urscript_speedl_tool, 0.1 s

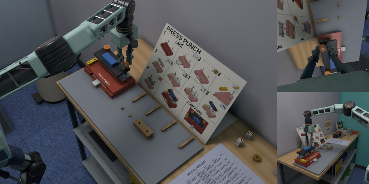R -56 980 991, -1 100 1, -72 0 -69, 29. Base. Camera 1117, 0 76 64, 100 0 0

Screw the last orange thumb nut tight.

speedl(in_tool([0.004, 0.000, 0.003, 0.00, 0.00, 0.00]), a=5)
rq_move(209)
set_base([0.000, 0.000, 0.00])
